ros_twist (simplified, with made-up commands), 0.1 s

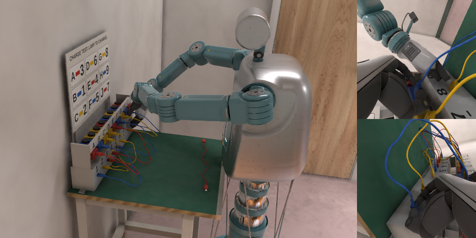R 607 -221 51, 55 2 -84, -8 100 -3, 4, tips 19 34 107, 18 59 108, 6 46 62. L 603 -166 146, 56 -3 -82, 2 100 -3, 6, tips 20 -32 106, 18 -61 107, 6 -45 63. Base. Camera 155 1277 847, 13 -89 -43, -98 -17 5

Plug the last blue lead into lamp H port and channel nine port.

right_twist: {linear: {x: 0.000, y: 0.000, z: 0.000}, angular: {x: 0.00, y: 0.00, z: 0.00}}
right_gripper: {position: 0.000}
right_thumb: {thumb_x: 0.000, thumb_y: 0.000, thumb_z: 0.000}
right_index: {index_x: 0.000, index_y: 0.000, index_z: 0.000}
right_middle: {middle_x: 0.000, middle_y: 0.000, middle_z: 0.000}
left_twist: {linear: {x: -0.032, y: 0.004, z: 0.001}, angular: {x: 0.00, y: 0.00, z: 0.00}}
left_gripper: {position: 0.010}
left_thumb: {thumb_x: 0.000, thumb_y: 0.000, thumb_z: 0.000}
left_index: {index_x: -0.001, index_y: -0.014, index_z: 0.001}
left_middle: {middle_x: 0.000, middle_y: 0.000, middle_z: 0.000}
cmd_vel: {linear: {x: 0.000, y: 0.000}, angular: {z: 0.00}}
